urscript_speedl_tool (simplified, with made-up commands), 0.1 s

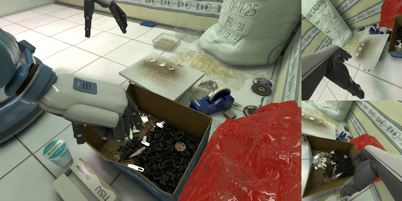R -112 345 245, 0 100 0, 97 0 26, 88, tips 22 -10 176, 21 138 178, 9 62 105, -14 57 94, -30 56 85. L -214 289 755, 0 100 0, -97 0 -26, 136, tips 21 15 175, 30 -148 177, 6 -149 178, -18 -150 173, -40 -147 146. Camera 578, -2 70 72, 100 3 0

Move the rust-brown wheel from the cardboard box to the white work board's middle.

right: speedl(in_tool([0.009, 0.071, 0.020, -0.04, -0.08, 0.00]), a=5)
right: rq_move(115)
right: set_thumb([0.001, 0.033, 0.000])
right: set_index([0.001, -0.035, 0.000])
right: set_middle([0.000, 0.000, 0.000])
right: set_ring([0.000, 0.000, 0.000])
right: set_little([0.000, 0.000, 0.000])
left: speedl(in_tool([0.000, 0.000, 0.000, 0.00, 0.00, 0.00]), a=5)
left: rq_move(0)
left: set_thumb([0.000, 0.000, 0.000])
left: set_index([0.000, 0.000, 0.000])
left: set_middle([0.000, 0.000, 0.000])
left: set_ring([0.000, 0.000, 0.000])
left: set_little([0.000, 0.000, 0.000])
